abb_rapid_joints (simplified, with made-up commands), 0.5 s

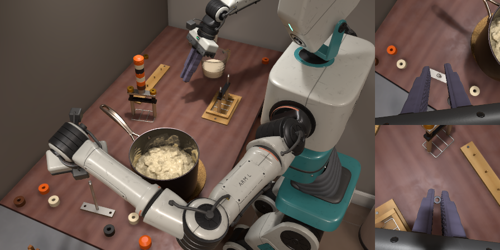R joints 112 37 -109 106 -79 54 8, 499 -55 114, 24 38 -89, 85 -53 0, 13. L joints 136 86 -120 87 -70 87 -42, 453 491 171, 31 -31 -90, -69 -72 0, 26. Torso joints 326. Base. Camera -90 881 941, 38 -61 -69, -85 -53 0
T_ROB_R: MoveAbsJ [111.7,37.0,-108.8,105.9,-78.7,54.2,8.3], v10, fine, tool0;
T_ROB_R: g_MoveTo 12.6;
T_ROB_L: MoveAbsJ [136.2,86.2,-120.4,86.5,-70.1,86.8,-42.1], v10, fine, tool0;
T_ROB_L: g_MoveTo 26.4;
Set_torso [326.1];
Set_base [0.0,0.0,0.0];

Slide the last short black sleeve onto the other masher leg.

T_ROB_R: MoveAbsJ [122.1,54.1,-107.3,128.9,-76.3,60.5,15.1], v300, fine, tool0;
T_ROB_R: g_MoveTo 0.3;
T_ROB_L: MoveAbsJ [136.2,86.2,-120.4,86.6,-70.2,86.8,-42.0], v10, fine, tool0;
